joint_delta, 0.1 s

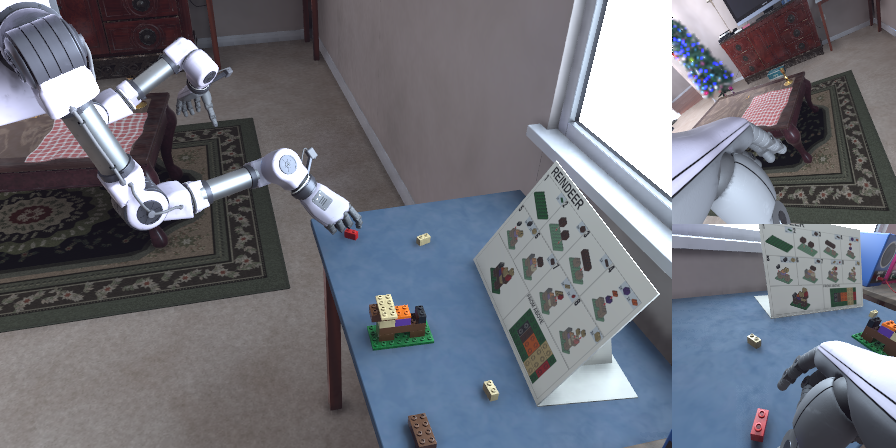R joints 10 1 79 -31 -59 95, 560 -347 803, 43 16 -89, 25 -97 -6, 42, tips 15 7 124, 24 85 126, 5 44 75, -11 40 66, -27 38 60. L joints 18 -1 96 140 104 -98, 520 273 865, 13 1 -99, 4 -100 0, 96, tips 15 12 123, 26 -105 124, 5 -106 125, -16 -106 122, -40 -102 103. Torso joints 493. Base. Camera -174 -1282 1664, 49 64 -59, 79 -62 -2

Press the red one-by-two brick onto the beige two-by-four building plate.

R503498490494507511500t500500500i500500500m500500500r500500500l500500501
